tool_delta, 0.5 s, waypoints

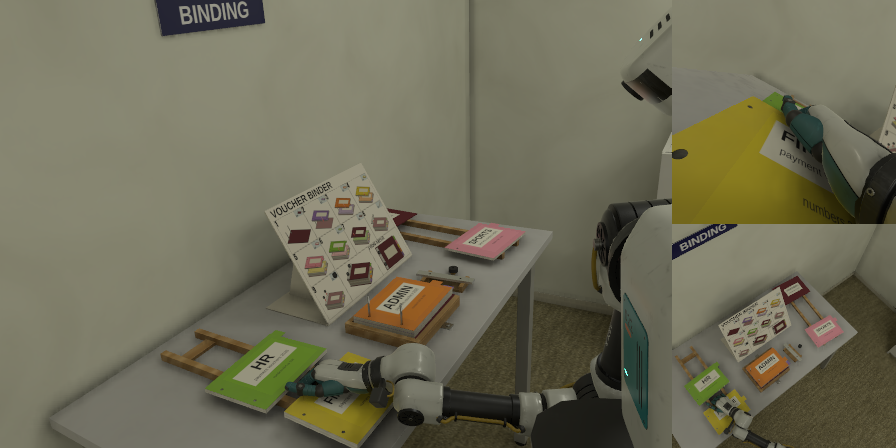R -111 708 880, -56 82 4, -74 -53 41, 0, tips 53 100 77, 22 53 82, 5 52 77, -12 49 76, -30 52 76. Base. Camera 696, -3 36 93, 100 9 0

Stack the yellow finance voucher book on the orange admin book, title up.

R501501498500500500500t500500500i500497493m500498494r500498494l500499497 B500500500
